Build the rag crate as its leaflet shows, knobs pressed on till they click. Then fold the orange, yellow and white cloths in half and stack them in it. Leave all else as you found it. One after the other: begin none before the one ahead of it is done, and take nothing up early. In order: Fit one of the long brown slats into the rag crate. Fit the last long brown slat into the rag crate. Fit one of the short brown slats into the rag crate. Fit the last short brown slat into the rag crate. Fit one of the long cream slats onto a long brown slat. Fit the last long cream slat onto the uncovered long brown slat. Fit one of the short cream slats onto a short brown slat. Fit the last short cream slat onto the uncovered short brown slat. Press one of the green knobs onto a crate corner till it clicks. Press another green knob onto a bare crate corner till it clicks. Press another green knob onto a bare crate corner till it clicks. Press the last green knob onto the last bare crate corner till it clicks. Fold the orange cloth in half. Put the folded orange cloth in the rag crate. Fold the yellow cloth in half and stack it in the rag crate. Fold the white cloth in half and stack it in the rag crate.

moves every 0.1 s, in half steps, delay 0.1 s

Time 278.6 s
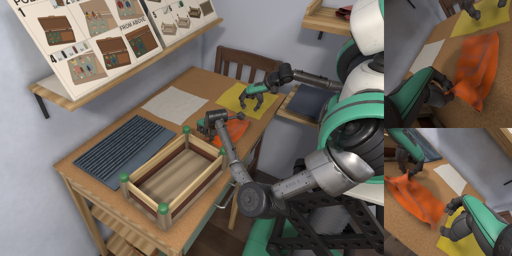C540 R561674492496600503408495539036t515521624i524572625m506572625r490540566l479539559e669648488 L517691457499600499522499402003t515463625i524448626m506444625r490460566l478461559e544651353

Lt500495500i499506498m500505500
Lt500494500m500505500
Lt500496499m500506499
Lt500497499m500507499
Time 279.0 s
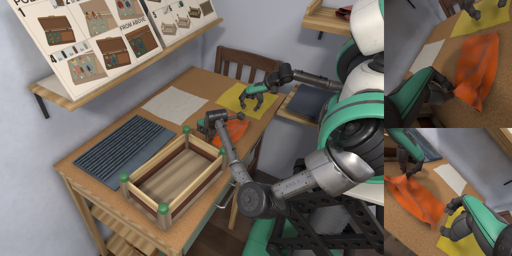C540 R561674492496600503408495539036t515521624i524572625m506572625r490540566l479539559e669648488 L517691457499600499522499402000t515463626i525450626m507447626r490460566l478461559e544651353

Lt501485495i498505498m499506497
Lt503470488i496512495m498512493r500500498l501500498
Lt505457477i494518491m498517488r500500497
Lt506456475i493520490m499519487l501499497
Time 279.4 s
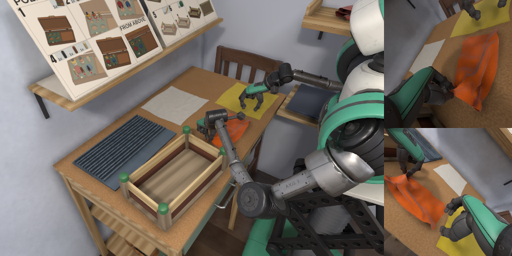C540 R561674492496600503408495539036t515521624i524572625m506572625r490540566l479539559e669648488 L517691457499600499522499402000t514461625i525450626m503450625r490460564l479461558e544651353

Lm501518488r500500497
Lt506459476r500500497l501500498
Ll500500498
Lr500500497l500500498
L500496500l500500498
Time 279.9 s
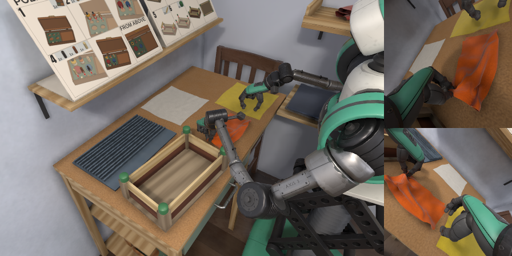C540 R561674492496600503408495539036t515521624i524572625m506572625r490540566l479539559e669648488 L517691457499600499522499402000t515460625i524449626m506450625r490460561l479460555e544651353

L498492500r500499497l500499498
L498486500l500499498
L498482498
L496478499r500499499l500499499
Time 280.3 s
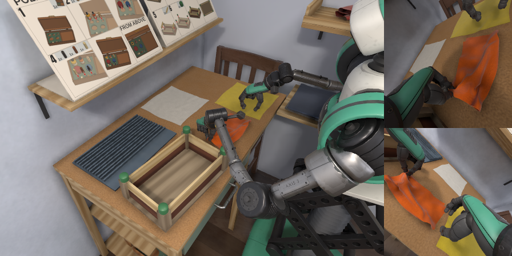C540 R561674492496600503408495539036t515521624i524572625m506572625r490540566l479539559e669648488 L517689457499600499522499402000t515460625i524449626m506450625r490459558l479459552e544651353

L494474499l500499499
L491474503r499499499
L488478502r499499499
L487484504
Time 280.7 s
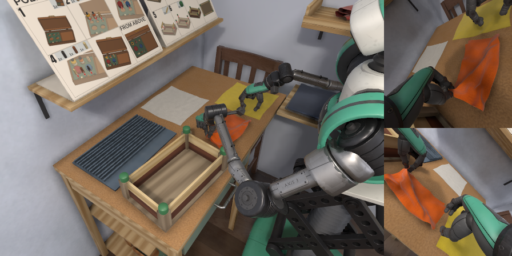C540 R561674492496600503408495539036t515521624i524572625m506572625r490540566l479539559e669648488 L516684457499600499522500402000t515460625i524449626m506450625r490458557l478458551e542650354

L489490502r500498499
L493492503
hold
hold
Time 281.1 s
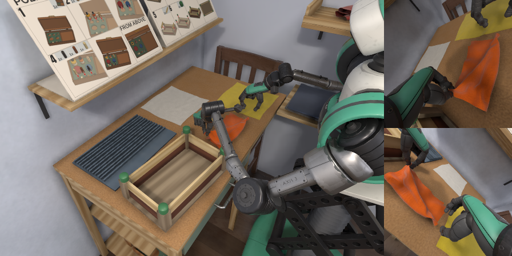C540 R561674492496600503408495539036t515521624i524572625m506572625r490540566l479539559e669648488 L514682458499600499522499402000t515460625i524449626m506450625r490457556l478458551e541649355

hold
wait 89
L500502502500498500500
L498504502500496500500
L497506504500494500500
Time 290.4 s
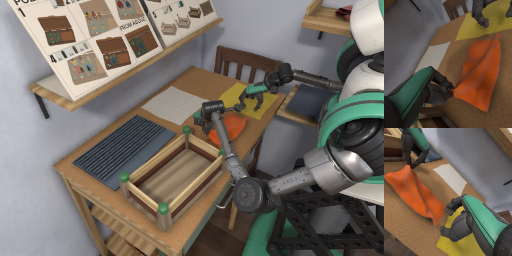C540 R561674492496600503408495539036t515521624i524572625m506572625r490540566l479539559e669648488 L514682458499600499523499403000t515460625i524449626m506450625r490457556l478458551e542649355

L497506504500494500500
L497510506500492500500
L495512505500490500500
L495514505500490500500
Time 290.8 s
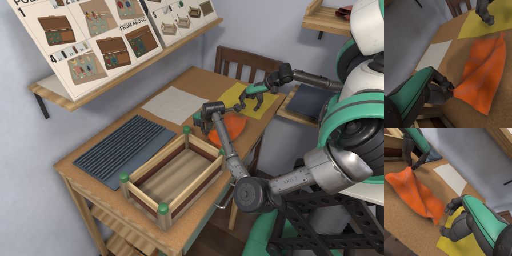C540 R561674492496600503408495539036t515521624i524572625m506572625r490540566l479539559e669648488 L513684459500600499529499404000t515460625i524449626m506450625r490457556l478458551e542649357

L495514505500492500500
L497516506
L497516504
L498514502
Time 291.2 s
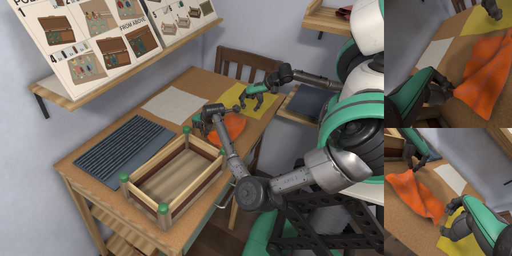C540 R561674492496600503408495539036t515521624i524572625m506572625r490540566l479539559e669648488 L512688460500600499532499405000t515459625i524449626m506450625r490457556l478458551e543650358

L498512502
hold
hold
hold
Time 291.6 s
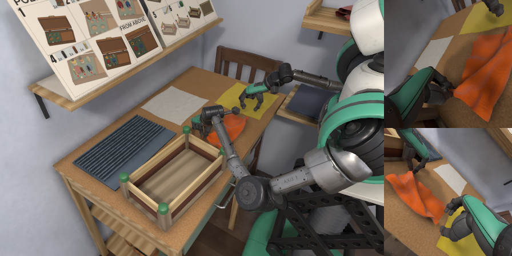C540 R561674492496600503408495539036t515521624i524572625m506572625r490540566l479539559e669648488 L512689461500600499532499405000t515460625i524449626m506450625r490457556l478458551e544650358

hold
Lt506462478i494520490m499516489
Lt503479490i497506497m500504495r500502503l500501501
Lt501505498i500488500m501487499r500502507l501502504
Lt500519500i501481499m501481500r500502506l501502507
Lt500523501i500481499m500480501
Lt500517501m500488501r500500502l500501504
